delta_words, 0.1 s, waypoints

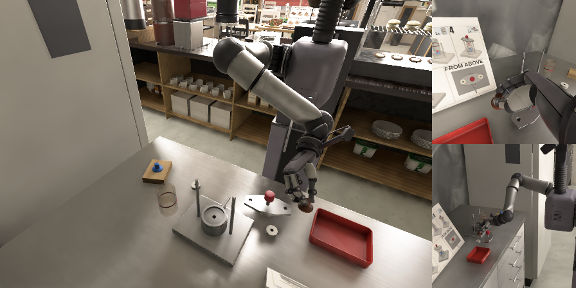R 213 390 321, 19 64 -74, -97 0 -25, 8, tips 13 28 104, 21 48 105, 5 49 105, -8 36 47. Base. Camera 510, 1 59 80, 100 -2 0

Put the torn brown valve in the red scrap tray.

R right 80 down 25 near 15 ccw 18 close 8t501511497i498493497m500495497r500500500 B500500500
